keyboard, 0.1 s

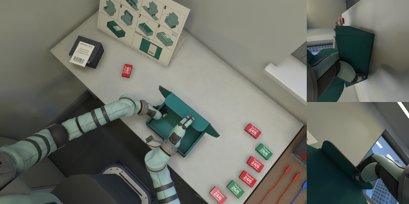R 138 851 193, 62 37 69, 24 -93 28, 0, tips 11 35 104, 17 45 105, 2 46 104. L 47 1035 279, 47 71 53, -75 0 67, 6, tips 13 -26 105, 17 -45 104, 3 -45 105. Base. Camera 1058, 1 96 29, 100 -1 0

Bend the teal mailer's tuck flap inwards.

R> r6 k1 j1 thumb 0 -1 0 index 0 1 0 middle 0 1 0 L> w1 x6
